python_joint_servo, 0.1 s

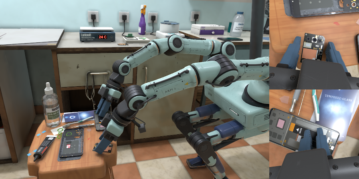R joints -12 65 6 39 -24 38 -12, 634 1 512, 46 25 -85, 50 -87 2, 13. L joints 7 60 12 37 -18 41 -24, 649 214 507, 48 -16 -86, -32 -95 0, 55. Torso joints 23. Camera 693 821 984, -23 -89 -40, -97 23 4
right.servo_j([-0.218, 1.139, 0.102, 0.688, -0.425, 0.656, -0.214])
right.gripper.move(0.013)
left.servo_j([0.122, 1.052, 0.201, 0.648, -0.316, 0.709, -0.416])
left.gripper.move(0.055)
torso.move(0.023)

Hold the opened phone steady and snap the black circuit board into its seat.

right.servo_j([-0.217, 1.148, 0.102, 0.680, -0.425, 0.660, -0.216])
left.servo_j([0.122, 1.053, 0.202, 0.647, -0.317, 0.708, -0.416])
left.gripper.move(0.040)
